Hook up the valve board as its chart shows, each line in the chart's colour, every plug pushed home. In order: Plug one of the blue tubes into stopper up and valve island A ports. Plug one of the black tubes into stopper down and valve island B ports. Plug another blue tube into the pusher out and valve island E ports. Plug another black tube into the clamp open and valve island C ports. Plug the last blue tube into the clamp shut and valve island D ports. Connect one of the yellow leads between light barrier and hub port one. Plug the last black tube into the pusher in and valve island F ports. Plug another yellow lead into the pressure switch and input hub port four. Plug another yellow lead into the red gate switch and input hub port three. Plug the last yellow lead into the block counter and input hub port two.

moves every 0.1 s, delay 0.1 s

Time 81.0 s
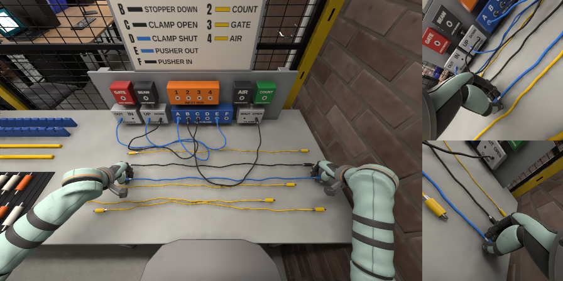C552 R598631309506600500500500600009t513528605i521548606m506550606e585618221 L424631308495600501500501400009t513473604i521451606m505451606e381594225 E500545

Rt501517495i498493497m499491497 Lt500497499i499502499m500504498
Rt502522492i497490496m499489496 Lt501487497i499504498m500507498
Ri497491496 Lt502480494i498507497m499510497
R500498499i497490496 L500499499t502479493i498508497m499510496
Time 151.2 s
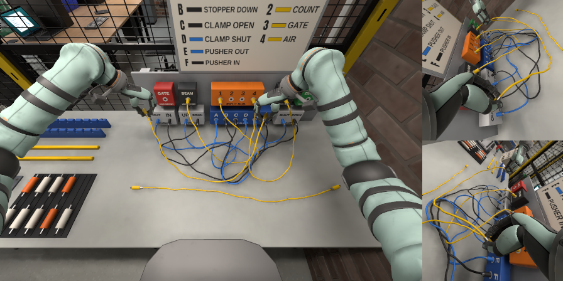C552 R543587342514599502406512533006t513529604i520547605m505549605e593582284 L446586347486599501409488460006t513470605i520452605m506450606e390562281 E500545

R470499505499483498500e473492517 L520499513499515502500
R473502507499484499500 L519501516499514502500
R482505511500490499500 L513504517500510501500
R491506513500495500500 L507506515500505500500
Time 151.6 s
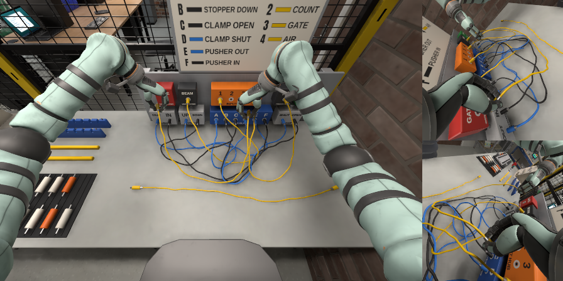C552 R531588346516599503402515509006t513529604i520547605m505549605e582578291 L454587354484599502403485481006t513470605i520452605m506450606e402561291 E500545

R497503508 L503503508
R500499501501500500500 L501500502
hold
hold
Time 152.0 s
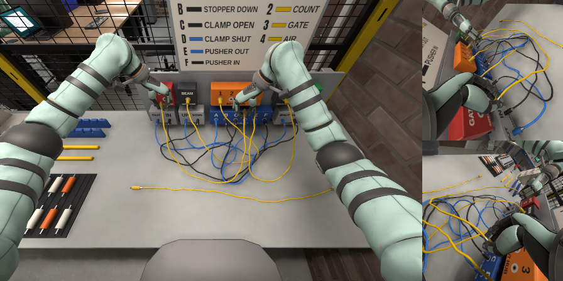C552 R530590349516599504401516506006t513529604i520547605m505549605e577577293 L455588358484599502403485483006t513470605i520452605m506450606e407561293 E500545

L500498498
hold
hold
R501498499
hold
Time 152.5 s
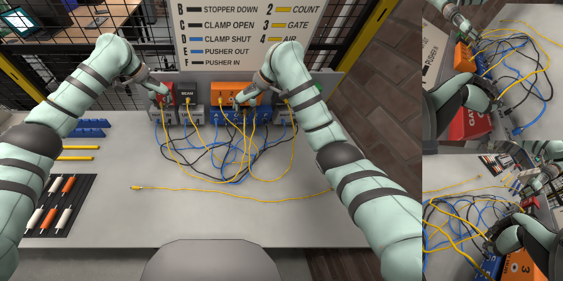C552 R530590349516599504401516506006t513529604i520547605m505549605e577577293 L455588358484599502403485483006t513470605i520452605m506450606e407561293 E500545

hold
R500498499
hold
R500498502500499500500 L500499500501503501500
R501499507501498500500 L501500503501506501500
R501499513501496500500 L502501504500509500500
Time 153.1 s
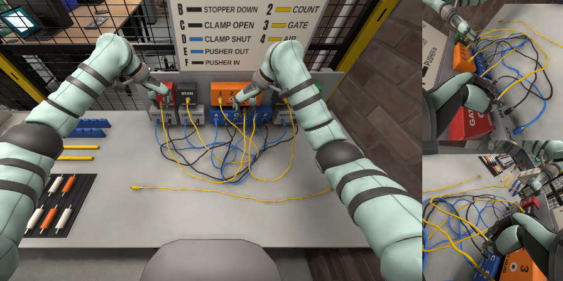C552 R530590351516599504401516505006t513529604i520547605m505549605e577577294 L455589358484599503402484486006t513470605i520452605m506450606e407561294 E500545

R501499519501494500500 L501502504501510500500
R500499520501494500500 L501501504501510500500
R500499516501494500500 L501500503501510500500
R500498511501495500500 L500499503501508501500
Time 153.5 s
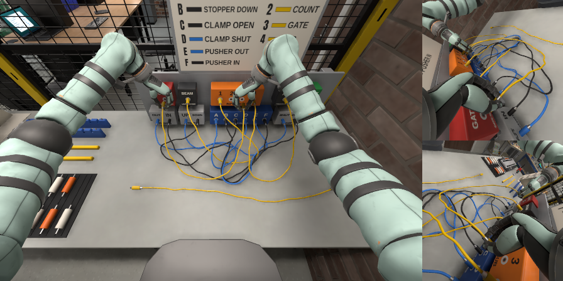C552 R530590359515599506401515497006t513529604i520547605m505549605e571572297 L456590361485599506401485501006t513470605i520452605m506450606e411560296 E500545

R501498508501497500500 L500499504
R501498506 L501498505
R500498505 L501498505
R501498505 L500498505501500500500
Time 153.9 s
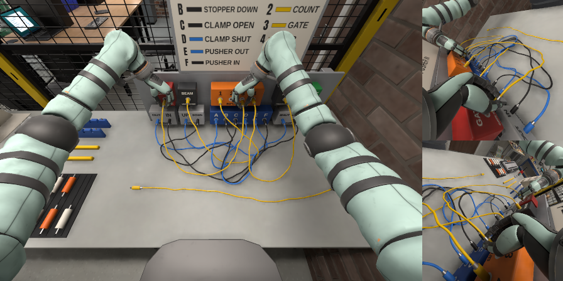C552 R530590363515599507401515493006t513529604i520547605m505549605e567567299 L456590364484598507401484506006t513470605i520452605m506450606e415559298 E500545

R501498505502500500500 L499498505502500500500
R501498505503500500500 L499498505502500500500
R502498505503500500500 L499499506502500500500
R502499506503500500500 L499499507503500500500
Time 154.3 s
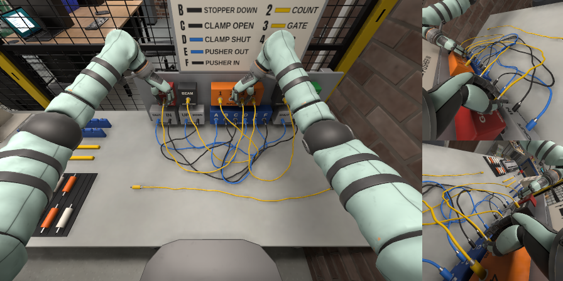C552 R530590366515598510401515493006t515530604i521548605m505549605e566565301 L455590366485598510401484506006t514469605i521451605m506450606e417558300 E500545

R503500508 L499499508503500500500
R503500507502500500500 L498500507
R503500505 L498501506
L498500505
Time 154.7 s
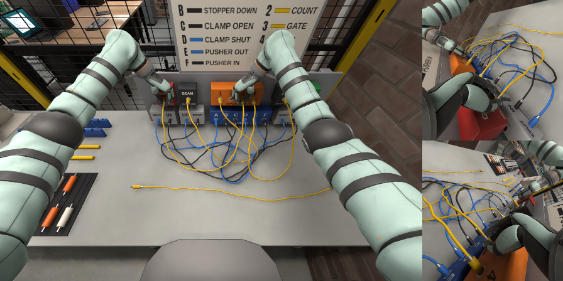C552 R531590368514598513401515493006t515530604i521549605m505550605e566565302 L455590368485598512401484506006t515468604i521450606m506449606e418558301 E500545

R501499505 L499499505
L500499505
hold
R501499504
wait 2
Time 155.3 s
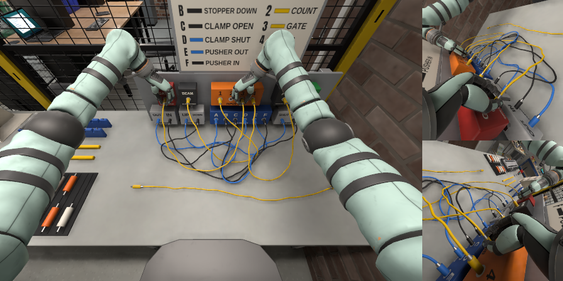C551 R531590369514598513401515493006t516531604i521549605m505550605e565565302 L455590369485598512402484506006t516468604i521450606m506449606e419558301 E500545

R501499502t499508497i498495498m500495498 L500499503t499484493i497509496m499511495
R501499500t499500500i500499500m500499500 L500499500t498494497i498503498m499504497
R501498499t500499500i500501500m500501500 L500499499t497506500i499496500m499497499
R501496497t500499500i500502500m500502500 L500496498t497510500i499493500m499495499
R501488494500501500500t500498500i500502500m500502500 L500488495t497510500i500493500m500494499
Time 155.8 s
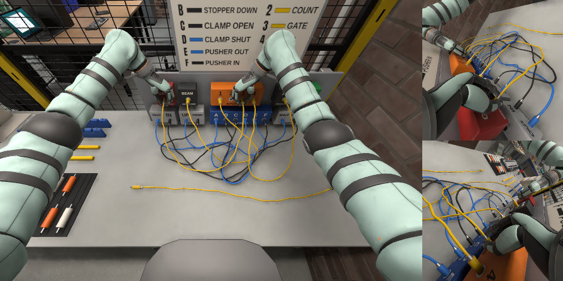C552 R531590367514598513401515493009t516529604i522550606m505551606e566566301 L455590367485598512402484506008t515469604i521449605m506448606e417558299 E500545

R502480489500502500500t500497500i500503500m500503500 L499480489501498500500i499495500m500496500
R506479480500506501500t499495501i499506500m500505500e512508496 L496478480501492499500t500503500i500499500
R511483473500510501500t498495501i499505500 L492483474500487498500
R515492473500512502500 L488492474500484498500t500499500m500501500
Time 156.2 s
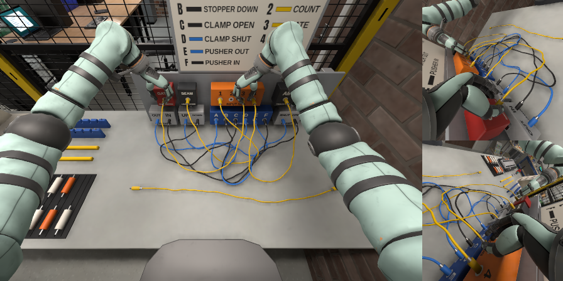C552 R532583362515598512401515498015t516527604i522554606m505554606e571567298 L454583362484598513401484500023t512479604i520442605m505443605e410557295 E500545

R518501477500514502500t498497500i499501500 L486501477500483498500
R521506480499515502500 L485506480500482497500
R523508480499515503500 L484507480500482497500
R524508479500514503500 L483507479500482498500
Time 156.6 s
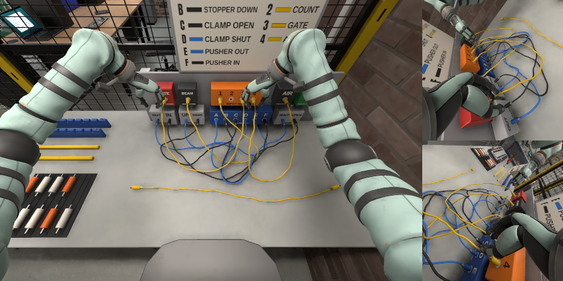C552 R539583352515598510403513519022t513523605i520557606m505557606e583576292 L448583353485598510404487475022t513478604i520443605m505443605e396561287 E500545

R525507478500514502500e523517478 L482506478500482498500
R526506478499515502500e522516477 L482506478500482498500e478507474
R527506478499515502500e522514476 L481507479501482498500
R527507478500514502500 L480507479501483498500
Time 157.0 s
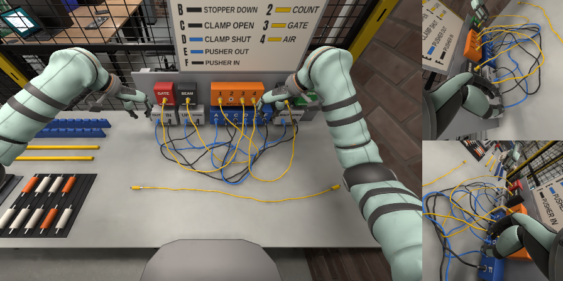C552 R550587343513599508409509540023t513522604i520557606m505557606e594584282 L440586344485599506414491449021t513478604i520443605m505444605e385563275 E500545

R527508479500514502500 L480507479500483498500
R526509478500514502500 L481508478500482498500
R526509478500514502500 L481509478500482498500
R526510478499514502500e513513470 L481510479500483498500
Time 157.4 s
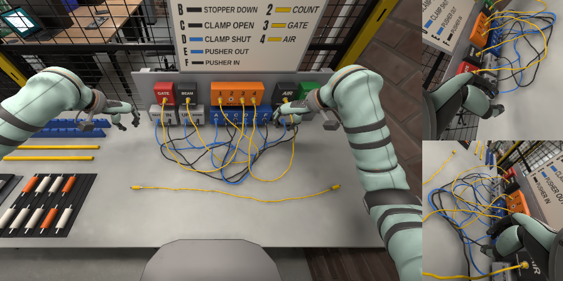C552 R561591334511599506420505559023t513522604i520557606m505557606e604590269 L432590335487599504431494428021t513478604i520443605m505444605e375563262 E500545

R525512478499514501500 L482512479500483498500
R523514479500515501500 L482514479501482498500
R523516480500515502500 L483515479501482498500e492499473
R522518480500514502500 L484517480500482498500
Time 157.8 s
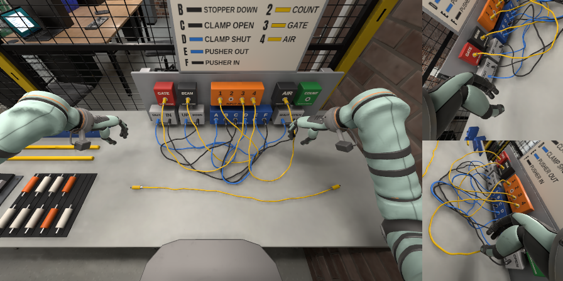C552 R572596324509600504435503576023t513522604i520557606m505557606e609596254 L423596326490599502453497412021t513478604i520443605m505444605e369560248 E500545

R521520480500514502500e495519466 L484520481500482499500
R520524480500514501500e489520465 L485524481501482499500
R518526482500514501500e486520465 L486526481501483498500
R514526485500512501500e484518470 L489526484500486499500
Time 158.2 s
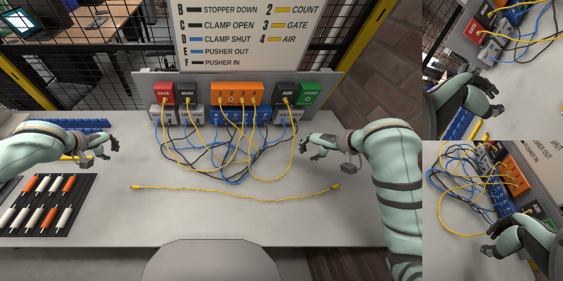C552 R582606316506600503453501588023t513522604i520557606m505557606e607604238 L416606317493600501480499402021t513478604i520443605m505444605e366561237 E500545

R510524488500509501500e484515477 L493524488500489499500
R506514494e490508487 L496513494500494500500
Re496502497 L499503498
hold
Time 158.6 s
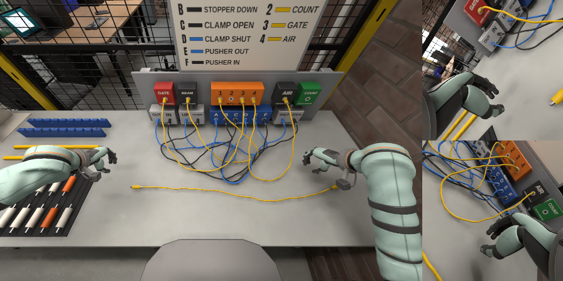C552 R586616311505600502465500594023t513522604i520557606m505557606e601610228 L413616313495600500496500400021t513478604i520443605m505444605e367567232 E500545

hold
B500499500
B496491500
B489478500
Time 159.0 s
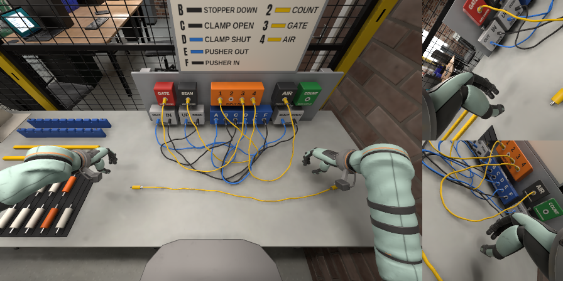C552 R586616311505600502465500594023t513522604i520557606m505557606e601610228 L413616313494600500496500400021t513478604i520443605m505444605e367567232 E500545

B483466500
R507500495 B481459500
B481460500
B484468500
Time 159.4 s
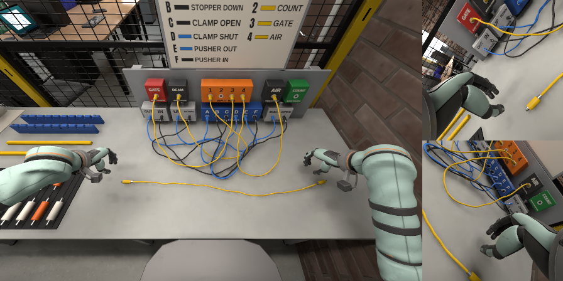C552 R587616311505600502465500594023t513522604i520557606m505557606e602610227 L414616312494600500496500400021t513478604i520443605m505444605e368567232 E500545

B491481499
hold
hold
hold
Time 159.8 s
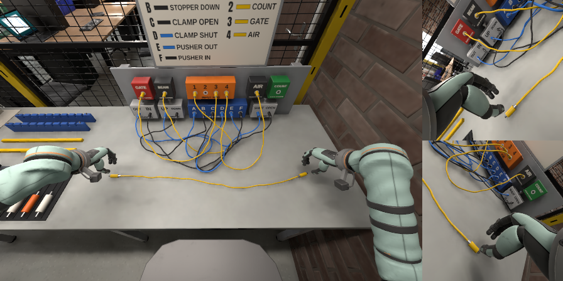C551 R585616312505600502465499594023t513522604i520557606m505557606e599610229 L411615313494600500496500400021t513478604i520443605m505444605e365567232 E500545

R503499499500501500500
hold
R503499497
hold
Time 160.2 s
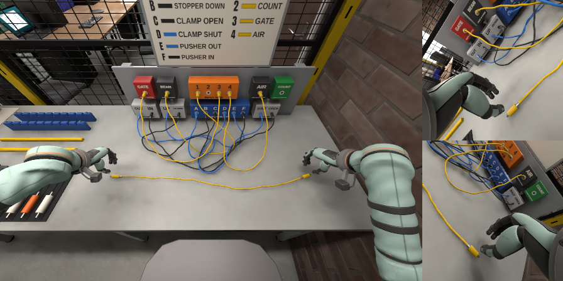C552 R587616311505600502465500594023t513522604i520557606m505557606e601610228 L413616312494600500496500400021t513478604i520443605m505444605e367567232 E500545

hold
hold
hold
hold
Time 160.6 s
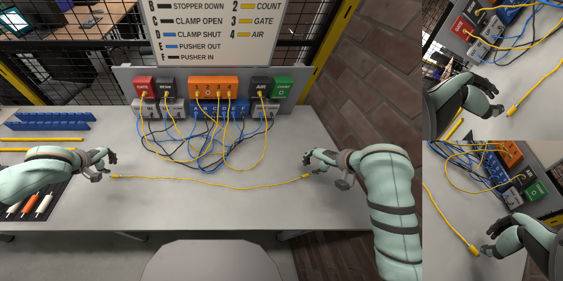C552 R586616311505600502465500594023t513522604i520557606m505557606e601610228 L413616313494600500496500400021t513478604i520443605m505444605e367567232 E500545

hold
hold
hold
hold
Re495503502
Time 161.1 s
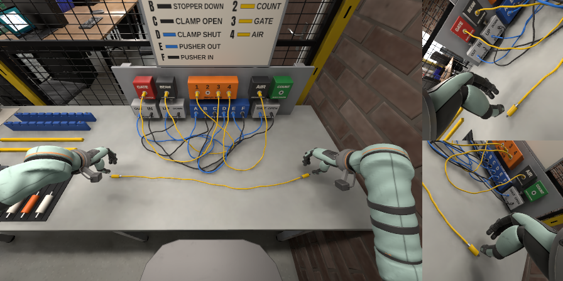C552 R586616311505600502465500594023t513522604i520557606m505557606e601610228 L413616313494600500496500400021t513478604i520443605m505444605e367567232 E500545

Re486508505
Re479512507
hold
Re493503503
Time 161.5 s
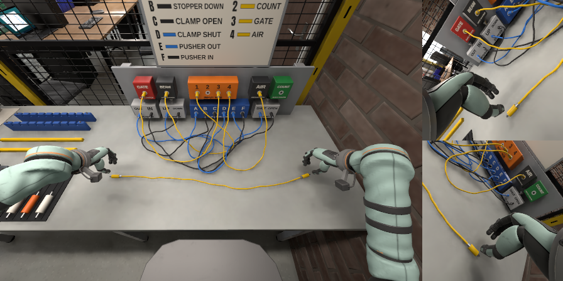C552 R586616311505600502465500594023t513522604i520557606m505557606e596613230 L413616313494600500496500400021t513478604i520443605m505444605e367567232 E500545

hold
hold
hold
R500508498500501500500 L501507498500499500500
